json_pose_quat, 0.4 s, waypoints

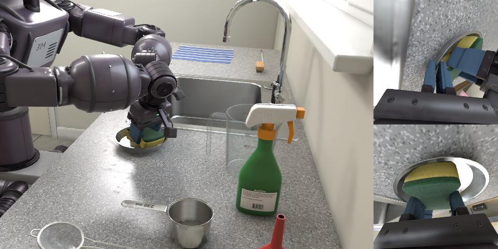R 656 -320 936, -28 21 -94, -59 -80 0, 44. L 641 -264 935, 10 -57 -82, 15 -80 58, 7. Camera 888 -1165 1362, -13 90 -41, 99 16 4
{"right": {"position": [0.656, -0.320, 0.936], "rotation": [0.056, -0.935, 0.308, 0.167], "gripper": 0.044}, "left": {"position": [0.641, -0.264, 0.935], "rotation": [0.301, 0.949, 0.087, 0.023], "gripper": 0.007}}

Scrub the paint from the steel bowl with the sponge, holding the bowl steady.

{"right": {"position": [0.650, -0.343, 0.985], "rotation": [0.057, -0.935, 0.307, 0.167], "gripper": 0.042}, "left": {"rotation": [0.301, 0.950, 0.085, 0.023]}}
